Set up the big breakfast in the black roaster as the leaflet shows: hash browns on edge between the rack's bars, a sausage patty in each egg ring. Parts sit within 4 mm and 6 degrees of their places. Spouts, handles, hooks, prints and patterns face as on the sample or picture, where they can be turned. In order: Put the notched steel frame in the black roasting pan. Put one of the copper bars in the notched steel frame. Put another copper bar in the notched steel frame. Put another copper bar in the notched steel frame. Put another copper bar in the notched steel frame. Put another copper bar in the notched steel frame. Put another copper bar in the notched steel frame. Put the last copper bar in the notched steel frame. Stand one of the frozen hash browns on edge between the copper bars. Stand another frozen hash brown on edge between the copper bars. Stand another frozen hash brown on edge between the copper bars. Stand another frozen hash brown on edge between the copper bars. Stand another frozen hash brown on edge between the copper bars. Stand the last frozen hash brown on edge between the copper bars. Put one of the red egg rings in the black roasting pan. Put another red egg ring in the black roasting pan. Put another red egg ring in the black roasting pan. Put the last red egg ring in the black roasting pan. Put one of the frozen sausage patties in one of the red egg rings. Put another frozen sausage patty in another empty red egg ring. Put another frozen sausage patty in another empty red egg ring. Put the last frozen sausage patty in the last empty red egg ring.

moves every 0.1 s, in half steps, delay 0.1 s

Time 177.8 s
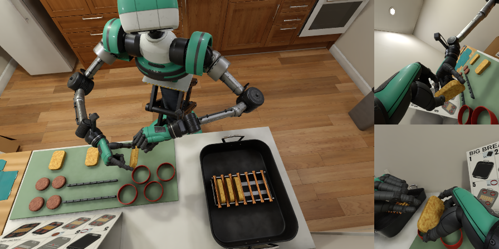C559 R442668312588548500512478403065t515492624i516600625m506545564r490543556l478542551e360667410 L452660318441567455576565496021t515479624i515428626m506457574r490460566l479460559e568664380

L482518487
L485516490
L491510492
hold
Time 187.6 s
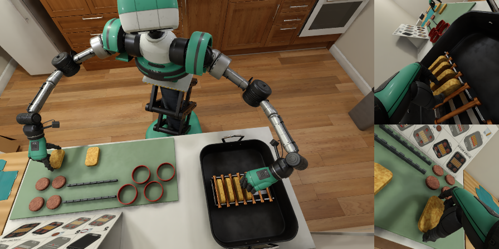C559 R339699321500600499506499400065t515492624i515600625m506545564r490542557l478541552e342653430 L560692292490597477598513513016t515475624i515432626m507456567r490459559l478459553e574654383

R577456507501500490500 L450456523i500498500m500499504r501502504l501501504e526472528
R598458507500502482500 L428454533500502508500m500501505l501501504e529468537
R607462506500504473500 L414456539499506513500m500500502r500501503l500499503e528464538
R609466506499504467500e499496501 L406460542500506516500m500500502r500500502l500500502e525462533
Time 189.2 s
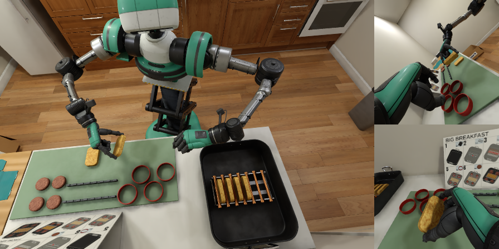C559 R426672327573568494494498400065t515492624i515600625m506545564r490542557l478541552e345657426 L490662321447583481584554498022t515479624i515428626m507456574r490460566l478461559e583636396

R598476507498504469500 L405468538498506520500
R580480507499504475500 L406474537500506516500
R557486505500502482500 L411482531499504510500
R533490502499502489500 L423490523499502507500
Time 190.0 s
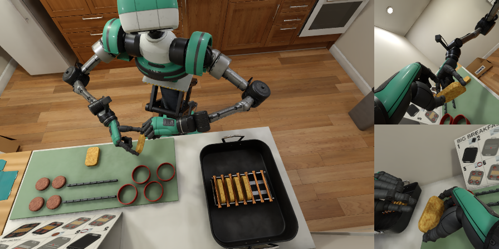C559 R447667329586550491491499400065t515492624i515600625m506545564r490542557l478541552e352665419 L460655331435575483576565494022t515479624i515428626m507456574r490460566l478461559e574656384

hold
hold
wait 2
L496506499
L490512499499500501500
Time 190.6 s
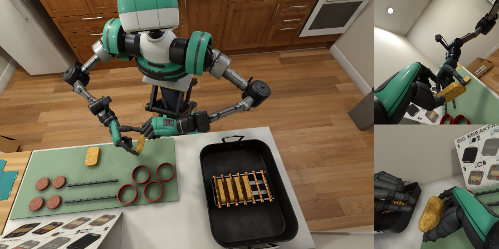C559 R447667329586550491491499400065t515492624i515600625m506545564r490542557l478541552e352665419 L460655331435574483576565494022t515479624i515428626m507456574r490460566l478461559e574656384

L483520495
L478524494499498501500
L477526493499498501500
L478524494
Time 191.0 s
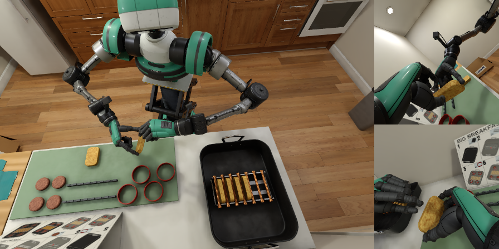C559 R447667329586550491491499400065t515492624i515600625m506545564r490542557l478541552e352665419 L457659330435574482576565494022t515479624i515428626m507456574r490460566l478461559e572659383

L483520495
L486514498
hold
L497502500
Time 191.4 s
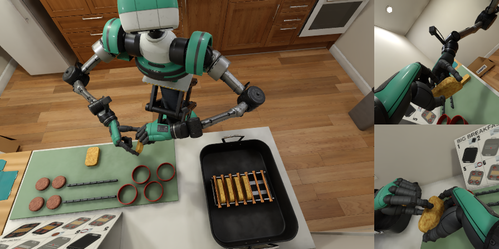C559 R447667329586550491491499400065t515492624i515600625m506545564r490542557l478541552e352665419 L453663329435574482575565494022t515479624i515428626m507456574r490460566l478461559e569662381

hold
Lt500495500i500507500
hold
Lt500495500i500508499
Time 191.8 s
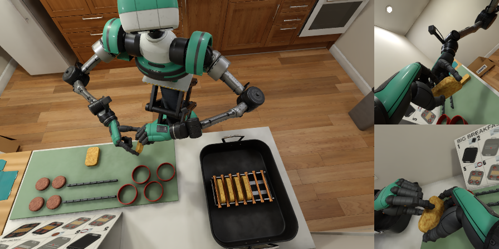C559 R447667329586550491491499400065t515492624i515600625m506545564r490542557l478541552e352665419 L453664329435573482575565494018t515477624i515432626m507456574r490460566l478461559e569662381

Lt499495500i500507499
Li500506500
Lt500495500i501505500
Lt500495500i500500499
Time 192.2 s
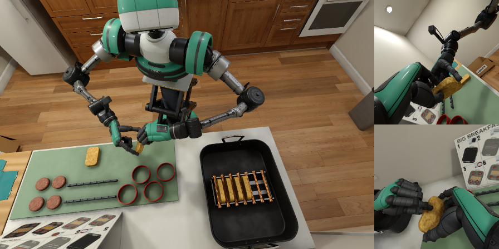C559 R447667329586550491491499400065t515492624i515600625m506545564r490542557l478541552e352665419 L453664329435573482575565494008t515471625i515439626m507456574r490460566l478461559e569663381

Lt500499499i500503499
Lt501496498i501507498m500501499r500500499
Lt501493498i502511498m500500497r500500497l501500497
Lm500500497
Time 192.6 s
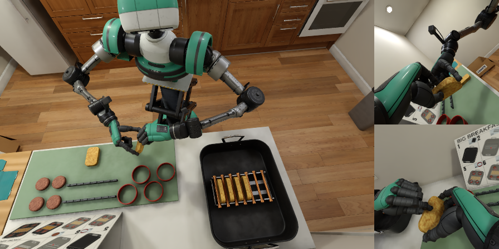C559 R447667329586550491491499400065t515492624i515600625m506545564r490542557l478541552e352665419 L453664329435574482575565494007t515470624i516440625m507456574r490460566l478461559e569662381

Lm500500497r500500497
Li501508497m500500497r500500497l501500498
Lt501492498m500500497l500500498
Lm500500497r500500497l500500498
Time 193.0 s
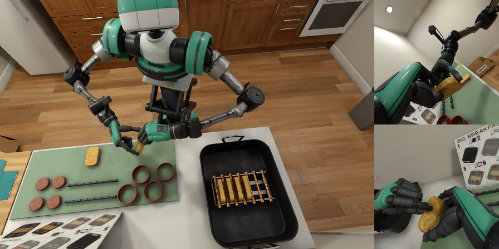C559 R447667329586550491491499400065t515492624i515600625m506545564r490542557l478541552e352665419 L453664329435573482575566494006t515470624i516441626m507456569r491460561l479461556e569662381

Rt500508502i500493502 Lm500500497l500500498
Rt500503501i500498501
Rt500499500i500501500 Lm500500497r499499498l500499498
hold
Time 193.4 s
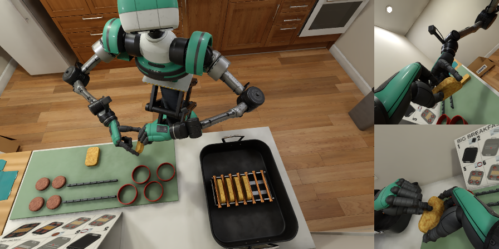C559 R447667329586550491491499400067t515491624i515601625m506545564r490542557l478541552e352665419 L453664329435574482575565494006t515470624i516441625m507456566r491460559l479461553e569663381

Rt500499500i500501500
Rt500499500i500502500 Lm500499499r500499499l500499499
Rt501497499i501505499m500500502r500500501l500499501
Ri501503499m500499505r500500503l501498503
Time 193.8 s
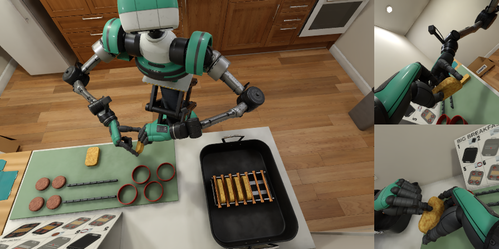C559 R447667329586550491491499400070t514489623i515603625m506545564r490542557l478541552e352665419 L453664329435574482575565494006t515470624i516441625m507455563r490459557l478459552e569663381

R499498501t500499499i500502499m500500506r500499503l501498505
R490494502t500501500m500500506r500497504
R479486503m500499505r500498504l500500503
R468480503l500500503
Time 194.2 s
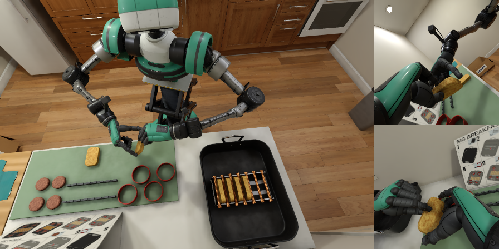C559 R446666329586550491491499400072t515488623i515606623m506545571r490540562l479539557e352665419 L453664329435574482575565494007t515470624i516441625m507455563r490458557l478459551e569662381

R462480504t500504502i500496502m500499502r500500502l500500502 L503498500
R452492503500498503500t500503501m500500501r500500502l500500502 L514498496
R441504501500498508500i500497501 L532498491500498497500
R429518499501496520500r500501501 L556500483500498492500
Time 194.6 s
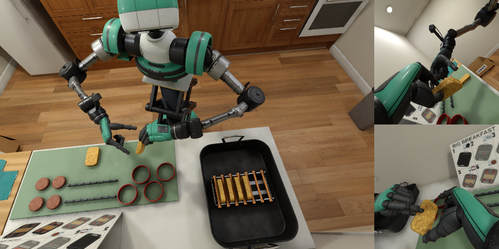C559 R438663329586551492491499400067t515491624i515602625m506543574r490539565l478539559e348662423 L454664329435574482575565494007t515470624i516441625m507455563r490458557l478459551e569662381

R422528498500494530500r500501501 L578500476499496489500e537458528
R423536496499494537500e484472515 L596500470501496487500
R428538497500494540500 L607500467502494486500
R430536497500492543500 L610500467502496486500
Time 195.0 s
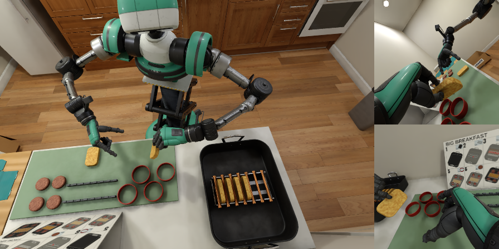C559 R422670329574567494495497400066t515491624i515602625m506544574r490540566l478539560e345658427 L471664323441578480580560496007t515470624i516441625m507455563r490458557l478459551e576655387

R430538497500492543500 L608500465500496484500
R432540496501492541500 L608500465500496484500
R433540494500494540500 L608500465500494484500
R435542495498494541500 L608500465502494486500
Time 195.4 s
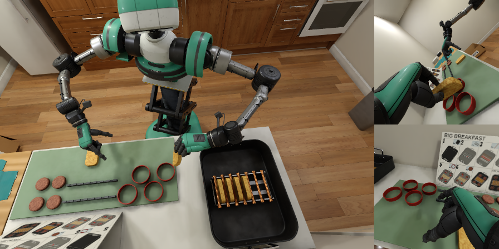C559 R407679328552586498501497400066t515491624i515602625m506544574r490540566l478539560e343654429 L494664316450584478586551500007t515470624i516441625m507455563r490458557l478459551e582643393

R433542497500494543500 L610500467500494484500
R433540497500492543500 L611500465499496486500
R435542495501492541500 L611500465499496486500
R439542497500494540500 L610500464502494486500
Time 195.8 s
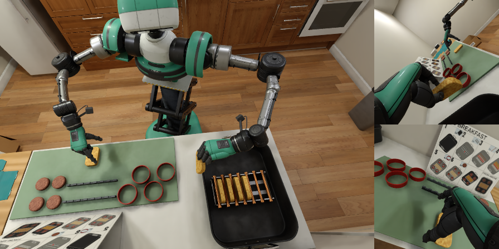C559 R393687327525597499507497400066t515491624i515602625m506544574r490540566l478539560e343653429 L516665309459588477590543503007t515470624i516441625m507455563r490458557l478459551e584631397

R445538496499494537500 L610500464500494484500
R456528498499496528500 L611502465500494484500
R469518499500496518500 L613504466500494484500
R484508500 L611510465500494484500
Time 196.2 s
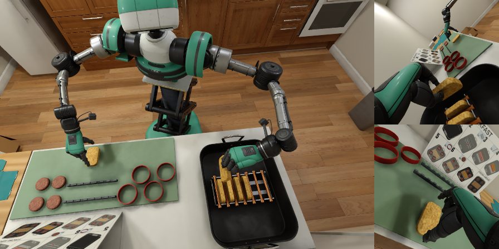C559 R381695326503600499511499401066t515491624i515602625m506544574r490540566l478539560e343652429 L539665302468591475594534506007t515470624i516441625m507455563r490458557l478459551e583639395

L608518465500494484500
L599530467502494486500
L590542471502494486500
L569556476502494486500
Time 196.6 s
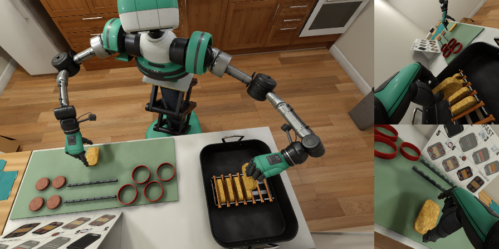C559 R380695326501600499512499401066t515491624i515602625m506544574r490540566l478539560e343652429 L560669296477594475596526510007t515470624i516441625m507455563r490458557l478459551e578648386

L548564482502496486500
L525560490501496487500
L510544495
L501524499
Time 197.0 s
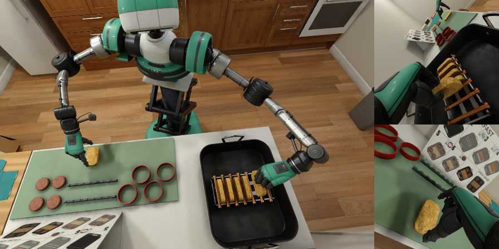C559 R380695326501600499512499401066t515491624i515602625m506544574r490540566l478539560e343653429 L569681293486596475598518513007t515470624i516441625m507455563r490458557l478459551e574650381

hold
hold
hold
Rt500497499i500503499 L500506500500500497500
R500500500t500496499i500504499 L500512500501498496500
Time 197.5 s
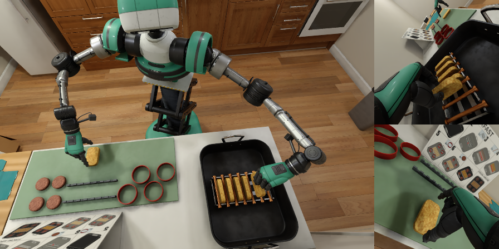C559 R380695326501600499512499401066t515491624i515602625m506544574r490540566l478539560e343652429 L569683293486596475598517513007t515470624i516441625m507455563r490458557l478459551e574651382

R499506501 L499522501501498496500
R499514501500500503500t500499500 L499528501501498496500
R499522501 L499532501e505502507
R501524501e500500500 L499530499501500499500
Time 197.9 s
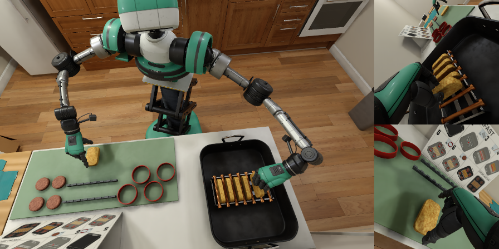C559 R380697326500600499512499401072t515487623i515606624m506544574r490540566l478539560e343653429 L570688293489596476598514514007t515470624i516441625m507455563r490458557l478459551e574652383

R501526501 L499530499
R500522500 L499528499
R499520501 L499524501
R499514501 L499518501
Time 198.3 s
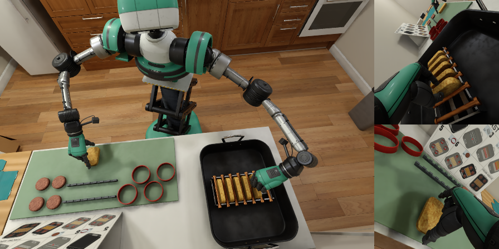C559 R380702326500600499512499401072t515488623i515606624m506544574r490540566l478539560e343654429 L569694293490597476598514514007t515470624i516441625m507455563r490458557l478459551e574653383

hold
R500502500
hold
Rt500504501i500495501 Lt500496499i500503499
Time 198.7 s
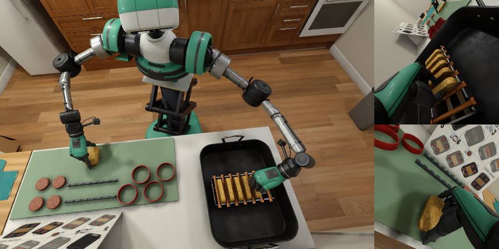C559 R380704326500600499512499401072t515488623i515606624m506544574r490540566l478539560e343654429 L569696293490597476598514514007t515470624i516441625m507455563r490458557l478459551e574654383

Lt500499500i500501500
Rt500504501i500495501 Lt500501500i500499500
Rt500505502i500494502 L500500500t500502500i500499500
Rt500509502i500490502m500500498r500500498l501500498 Lt500502500i500498500
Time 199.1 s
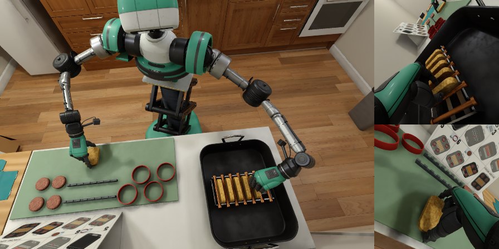C559 R380704326500600499512499401067t515491624i515602625m506544574r490540566l478539560e343654429 L569696293490597476598514514009t515471625i516440626m507455563r490458557l478459551e574654383

Rt500511502i500489502m500500497r500500497 Lt500502500
Ri500491502m500500497l501500497 Lt500501500
Rt501511503m500500497r500500497 Lt500499500i499498500m500500501r500500501l500500501
Rm500500497r500500497l500500497 Li499497500m500502504r500502503
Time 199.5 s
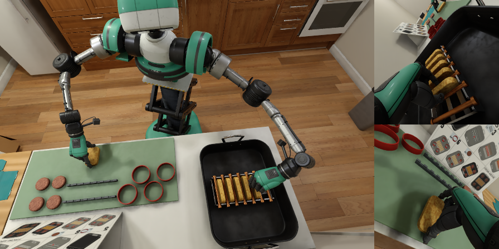C559 R380703326500600499512500401067t515490623i515601625m506544571r491540563l479539557e343654429 L569696293490597476598514514011t515473624i516438626m507455563r490458557l478459551e574654383

Rm500500497 Lm500501503r500501506l501502505
Ri500490502m500500497r500500497l500500498 Lm499501506r500500504l500501503
Rm500500497l500501498 Lr500500504
Lm500500505l500500502
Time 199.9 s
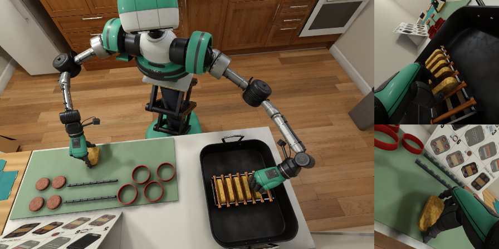C559 R380703326500600500512500401066t515491623i515601625m506544567r491540560l479539554e343654429 L569696293490597476598514514011t515472624i515435626m506457569r490459562l478460555e574654383

Rt500510503m500501497r499501498l500501498 Lm500500502r500500502l501501503
Lm500500502
R500498500 L500496500
R500486500r500502499l500501499 L501486501
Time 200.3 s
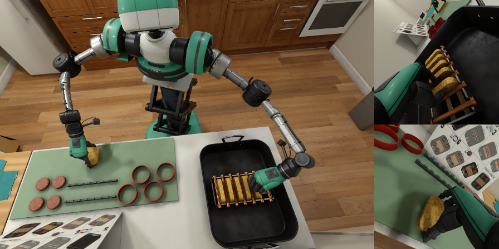C559 R380704326500600500512500401066t515492624i515601625m506545564r490541557l478541552e343654429 L569697293490597476598514514011t515472624i515435626m506457572r490460564l479461558e574654383

R503472500 L501472501t500502500i500498500
R513460501499502499500 L493462505t500507500i500493500r500500501l500500501
R527456503500502494500 L479458508m500499501
R550452501501506487500 L454456518500502503500
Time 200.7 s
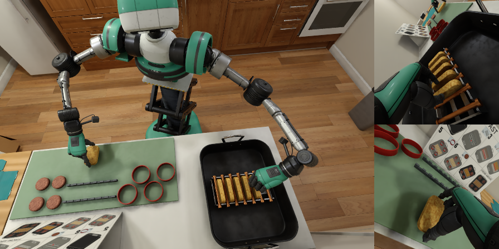C559 R382698326501600499511499401066t515492624i515601625m506545564r490542557l478542551e343653429 L568691293490597476598514514017t515476625i515431626m506457573r490460565l479461559e575652383

R565450502501510477500 L429452525500504506500m500500501
R572456503504514469500 L408454534502506510500
R572460503503516463500 L397458537501508514500e528456538
R572466503503518463500e505502488 L393462539502508518500
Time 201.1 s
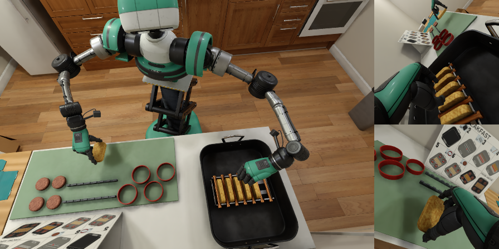C559 R395689327517598500504499400066t515492624i515601625m506545564r490542557l478542551e344653426 L554682298486596477598517512021t515479624i515428626m506457574r490460566l479461559e580648390

R570466503502518462500 L395464537503510521500
R570466503502516462500 L396462536503510521500
R571470504502516462500 L395464537501510520500
R572470503503516463500 L395464537501510520500
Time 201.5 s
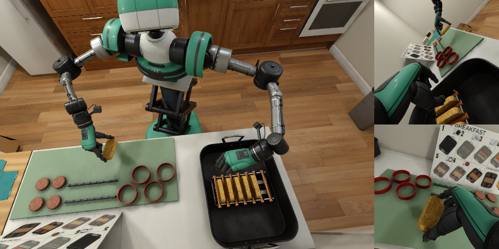C559 R410682328543590498492502400066t515492624i515601625m506545564r490542557l478542551e345654424 L532674306472594480595529506021t515479624i515428626m506457574r490460566l479461559e583639395

R572468503503516463500 L396466536503510521500
R574470504503516463500 L396466536503510521500
R574470504502518462500 L397464534501510523500
R573472506502518462500 L399464536500510521500
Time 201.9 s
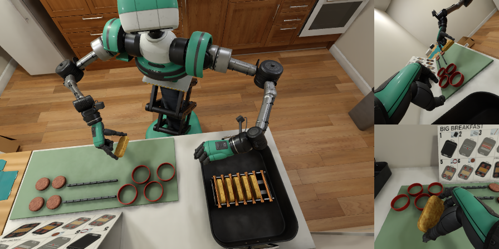C559 R426675328564577494482508402066t515492624i515601625m506545564r490542557l478542551e347657421 L511667313459590483591541500021t515479624i515428626m506457574r490460566l479461559e583638395

R573470506502516462500e516518485 L397464537501510520500
R570472506503516463500 L397466537501508520500
R565474505504514466500t499509502 L397466534501508520500e476548470
R551480503503512473500 L397468534502508518500e470546465
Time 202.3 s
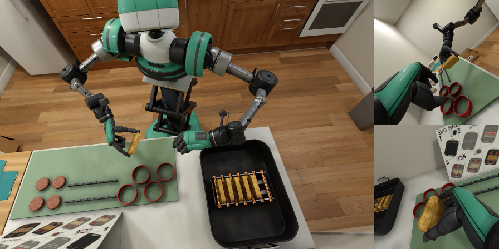C559 R441669329580558487473516405066t515492624i515601625m506545564r490542557l478542551e351661418 L489660320446583487584553495021t515479624i515428626m506457574r490460566l479461559e580648391

R536486502500508482500 L396470533501508517500e464544460
R516492500 L400478531501506514500e462538461
R504498501 L408486528502504510500
L429494520
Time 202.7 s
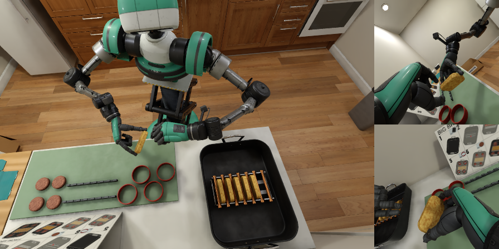C559 R448667329586549484471519406066t514492624i515601625m506545564r490542557l478542551e354665416 L468655327438578491578562491021t515479624i515428626m506457574r490460566l479461559e574657384

L451502510
L476506503499500501500
hold
hold
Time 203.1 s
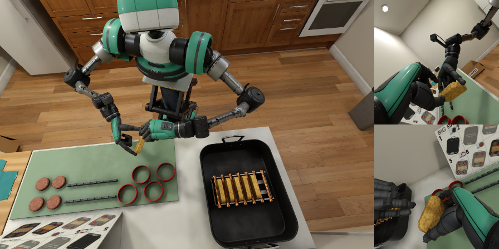C559 R447667329586549484471519406066t514492624i515601625m506545564r490542557l478542551e354665416 L459655329437577491577563490021t515479624i515428626m506457574r490460566l479461559e568661379

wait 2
Rt501509502
hold
L497506500499500501500
L491512498
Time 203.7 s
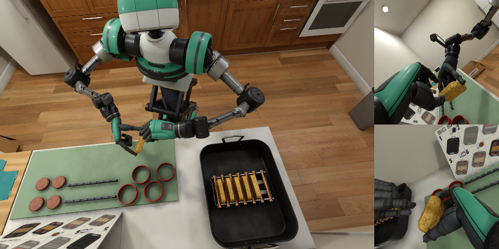C559 R447667329586549484471519406066t514492624i515601625m506545564r490542557l478542551e354665416 L459655329437577491577563490021t515479624i515428626m506457574r490460566l479461559e568661379

L484520497499498504500
L480524496498498506500
L477528499
L479524497
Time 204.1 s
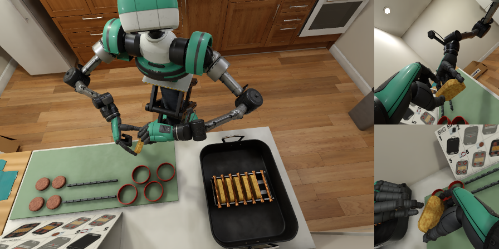C559 R447667329586549484471519406066t514492624i515601625m506545564r490542557l478542551e354665416 L456659328434575490575565490021t515479624i515428626m506457574r490460566l479461559e567664379

L481518497
L486514498
L492508500
hold
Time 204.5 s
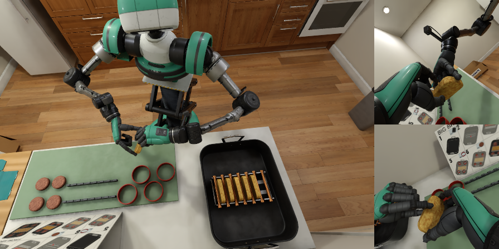C559 R447667329586549484471519406066t514492624i515601625m506545564r490542557l478542551e354665416 L453663328434575490575565490021t515479624i515428626m506457574r490460566l479461559e564666378

hold
Lt500496500i500504500
Lt500494500i500507500
hold
Rt502509502 Lt500495500i500507500
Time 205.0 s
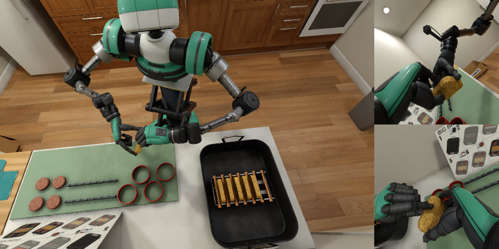C559 R447667329586549484471519406066t514492624i515601625m506545564r490542557l478542551e354665416 L452663328434575490575565490014t515474624i515433626m506457574r490460566l479461559e564667378

Lt500496500i500507500
Lt500496500i501507500
Lt500496500i501507500
Lt500498500i501504499
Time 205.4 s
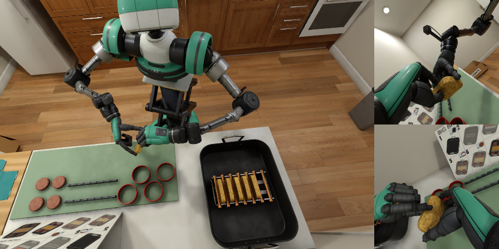C559 R447667329586549484471519406066t515492624i515601625m506545564r490542557l478542551e354665416 L452663328434575490575565490007t515470625i516440626m506457574r490460566l479461559e564667378

Lt500494498i501508497m500500499r500500499l500500499
Lt501491497i502509496m500500497r500500497l501500497
Li501509497
Rt499509502 Lt500490498i501510498m500500497r500500497l501499497
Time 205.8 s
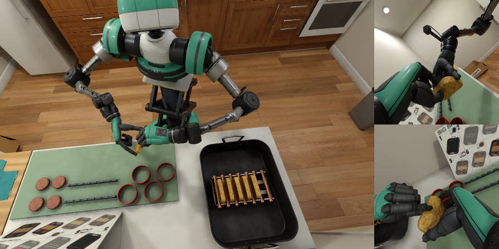C559 R448667329586549484471519406066t516492624i515600625m506545564r490542557l478542551e354665416 L452663328434575489575565490006t515470624i516441626m506456572r490460564l479461557e564667378

Lm500500497r500500497
Lt501491498i502510497m500500497l500500498
Lm500500497r500500497l500500498
hold
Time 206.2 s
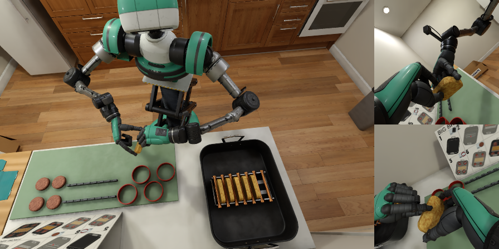C559 R447667329586549484471519406066t515492624i515600625m506545564r490542557l478542551e354665416 L452663328434575490575565490006t515470625i516441626m507456568r490460560l479461554e564667378

Rt500505501i500495501 Lm500500497r500499498l500499498
Rt501500500i500500501
Rt500499500i500501500
Rt500499500i500501500 Lm500499498r499499499l500499499
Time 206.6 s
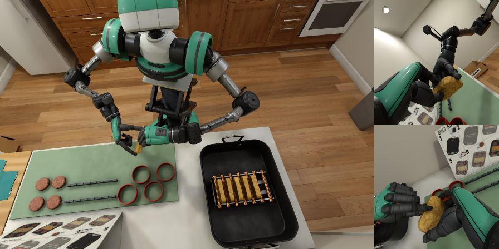C559 R447667329586549484471519406068t515491624i515602625m506545564r490542557l478542551e354665416 L452663328434575490575565490006t516470625i516442626m507456565r490459558l479460552e564667378

Rt500499500i500501500
Rt500498499i500502499
Ri500504499m500499504r500499502l500499501
Ri500503499m500500506r500497504l501498505
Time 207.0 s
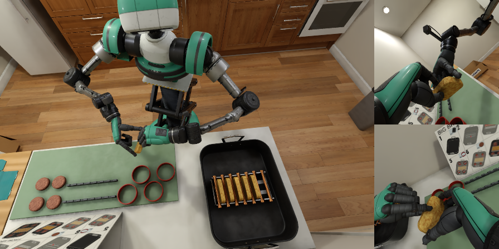C559 R447667329586549484471519406071t514488623i515603624m506545564r490542557l478541551e354665416 L452663328434575490575565490006t516470625i516442626m507455564r490458557l478459551e564667378

Rt501500500m500500506r500498506l500499504
Rm500500506r500500504
Ri501500500r500500502l500500502
Ri500499500m500499503r500500502
